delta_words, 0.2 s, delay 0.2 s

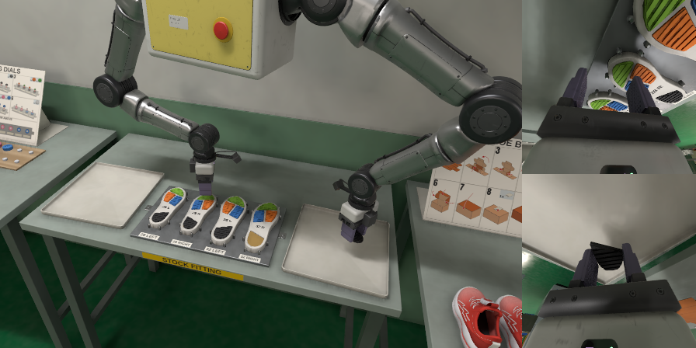R 292 689 759, 0 100 0, 81 0 59, 41. L -147 701 974, 0 100 0, 5 0 -100, 64. Base. Camera 767, 3 55 83, 100 -5 0

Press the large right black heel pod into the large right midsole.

R left 113 up 5 away 6 cw 20 close 11 L left 8 up 25 near 2 tipaway 0 open 30
